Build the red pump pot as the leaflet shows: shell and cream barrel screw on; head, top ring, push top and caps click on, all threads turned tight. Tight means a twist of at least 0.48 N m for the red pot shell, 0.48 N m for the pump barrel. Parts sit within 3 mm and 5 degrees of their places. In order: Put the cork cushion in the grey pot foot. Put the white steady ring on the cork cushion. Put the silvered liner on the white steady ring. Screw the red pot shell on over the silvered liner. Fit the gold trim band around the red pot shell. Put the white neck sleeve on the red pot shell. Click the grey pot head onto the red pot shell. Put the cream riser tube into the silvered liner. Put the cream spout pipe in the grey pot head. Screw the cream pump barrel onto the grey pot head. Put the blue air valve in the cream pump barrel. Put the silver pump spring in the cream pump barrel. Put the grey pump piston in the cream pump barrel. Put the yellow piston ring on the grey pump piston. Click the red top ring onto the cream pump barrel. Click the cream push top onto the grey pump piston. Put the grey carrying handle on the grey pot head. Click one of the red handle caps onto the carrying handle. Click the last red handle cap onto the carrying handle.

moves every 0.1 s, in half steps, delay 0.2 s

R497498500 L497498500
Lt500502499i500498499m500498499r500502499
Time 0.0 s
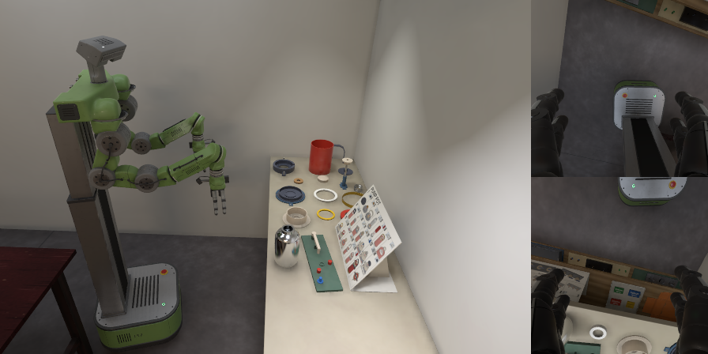C529 R449717577500600500477500597126t518426647i518574647m482574647r482426647e377680566 L414717673500600500523500403126t518574647i518426647m482426647r482574647e343681660

Lt500510495i500490495m500490495r500510495
L499500499t500519488i500480489m500480489r500520489
Lt500523483i500475484m500475484r500525484
Lt500518485i500480486m500480486r500520486
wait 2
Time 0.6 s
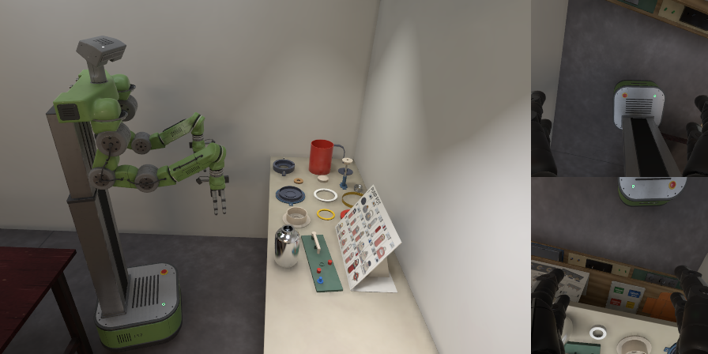C529 R449717577500600500477500597126t518426647i518574647m482574647r482426647e377680566 L414718673500600500523500403126t518597631i518403633m482403633r482597633e343681660

hold
R500496500
R511480503501500496500
R526458505501500490500
R543434510502500486500
R554416513502500483500
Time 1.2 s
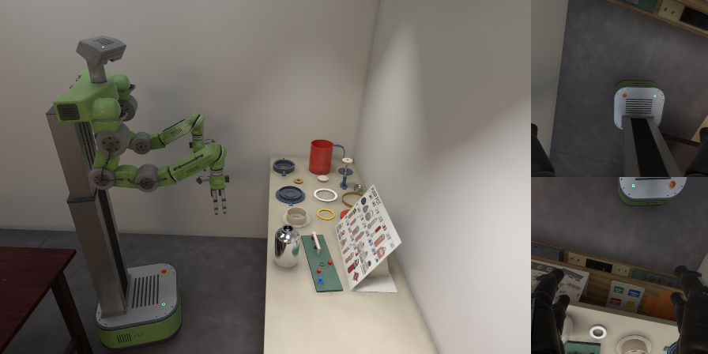C529 R451715577502600500477500597126t518426647i518574647m482574647r482426647e379678566 L414718673500600500523500403126t518601627i518398629m482398629r482602629e343681660

R561406514504500482500
R563404515504500479500
R563404515504500479500
R560404515504500479500
R560404515505500480500
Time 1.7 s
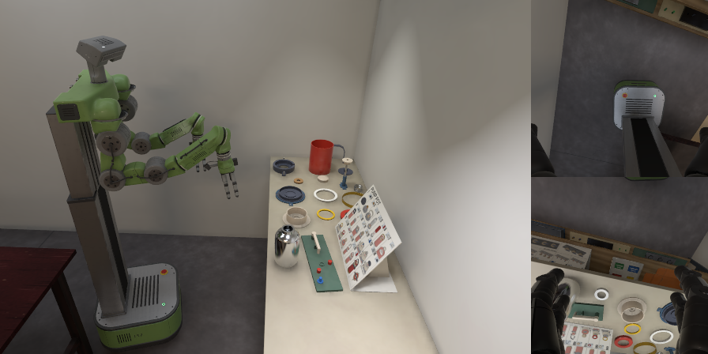C529 R467693581517598503477501597126t518426647i518574647m482574647r482426647e391668568 L414718673500600500523500403126t518601627i518398629m482398629r482602629e343681660

R560404515505500480500
R560406515504500479500
R556412514504500479500e540454510 Le503502500
R543432510502500483500e528464508
R530450506504500487500e523478505
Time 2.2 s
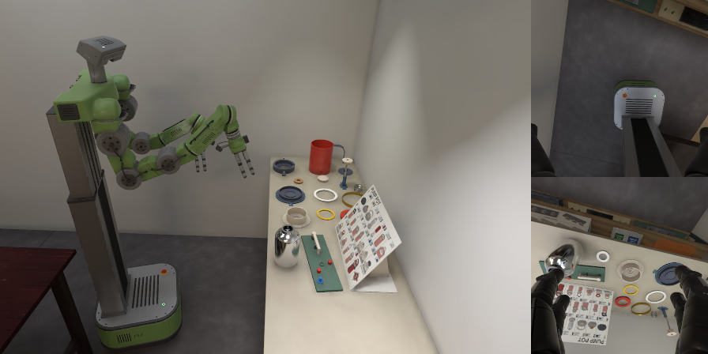C529 R484669585533594506478502597126t518426647i518574647m482574647r482426647e404656571 L414718673500600500523500403126t518601627i518398629m482398629r482602629e343681660

R514476502e513494504
R503490500501500496500
hold
hold
hold
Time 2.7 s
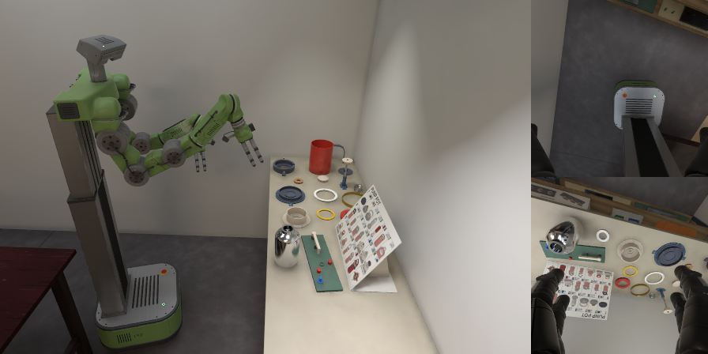C529 R490660586540591507478502597126t518426647i518574647m482574647r482426647e407653571 L414718673500600500523500403126t518601627i518398629m482398629r482602629e343681660

hold
hold
R496498499
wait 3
B503500496
B510501483
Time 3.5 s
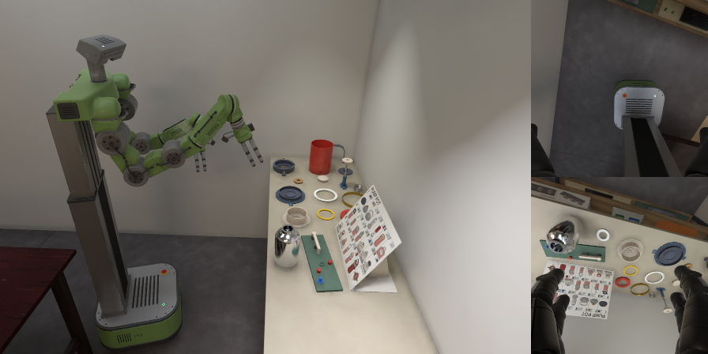C529 R489660586540591507478502597126t518426647i518574647m482574647r482426647e406653571 L414718673500600500523500403126t518601627i518398629m482398629r482602629e343681660

B521502466
B531502449
B539502438
B542502433
B541502434
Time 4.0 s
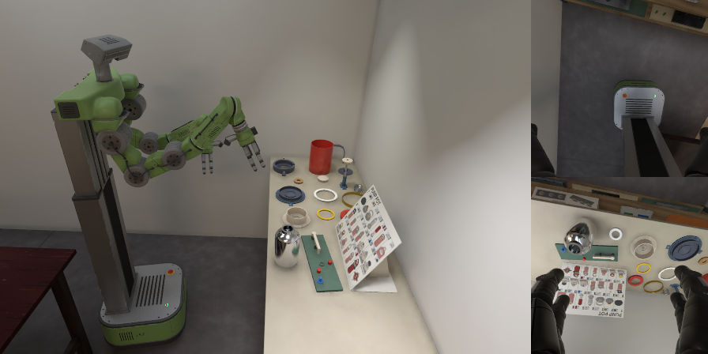C529 R496659567541591502491502600126t518426647i518574647m482574647r482426647e413653564 L433717663500600500510500400126t518601627i518398629m482398629r482602629e361681660

B536501441
B529501453
R484492499 B519501469
B508501485
B507503487
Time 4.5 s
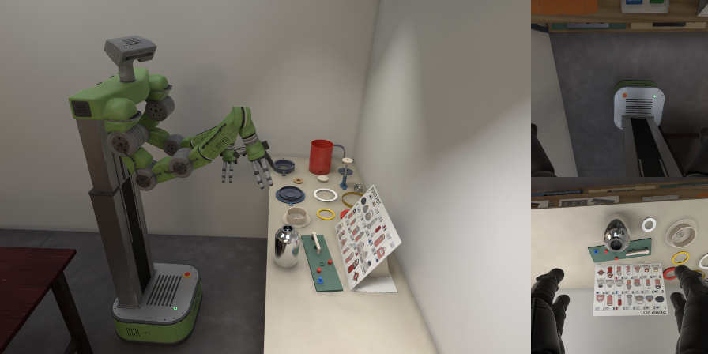C529 R504660538541591494510502600126t518426647i518574647m482574647r482426647e419653551 L460718644500600500491500400126t518601627i518398629m482398629r482602629e387681655

B514506474
B525511456
B533513442
B538515434
B539515432
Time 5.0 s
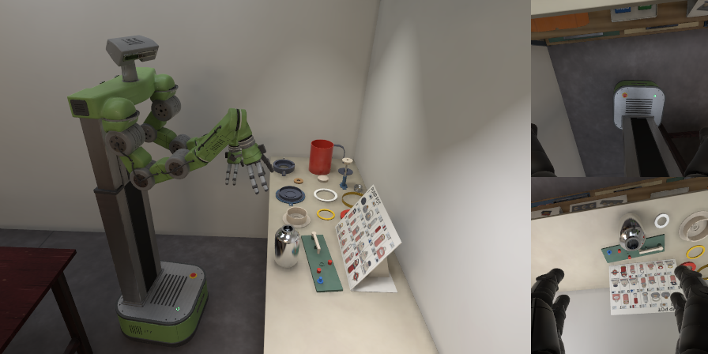C529 R501659524540591489522502598126t518426647i518574647m482574647r482426647e422653546 L471717634500600500479500402126t518601627i518398629m482398629r482602629e403681653

B537515437
B530512447
B521508462
B510504480
B506504488
